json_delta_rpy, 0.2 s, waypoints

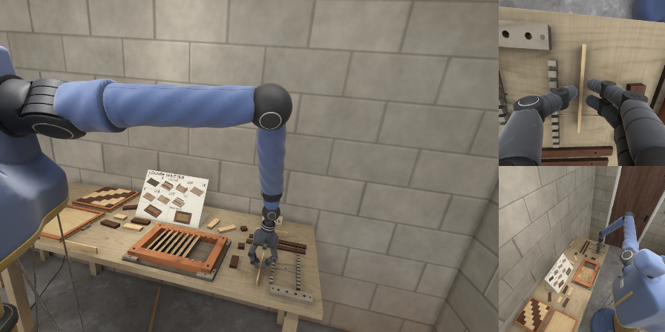R 204 -897 67, 2 5 -100, 36 93 5, 14, tips 0 -19 177, 15 17 178, -15 18 178. Base. Camera -637 -641 790, 94 -18 -29, -16 -98 9

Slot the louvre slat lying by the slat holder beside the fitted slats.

{"arm": {"position": {"x": 0.2, "y": 0.1, "z": -16.4}, "rotation": {"roll": -0.1, "pitch": 0.0, "yaw": 0.0}, "thumb": {"thumb_x": 0.0, "thumb_y": 0.7, "thumb_z": 0.1}, "index": {"index_x": 0.0, "index_y": -0.1, "index_z": 0.0}}}
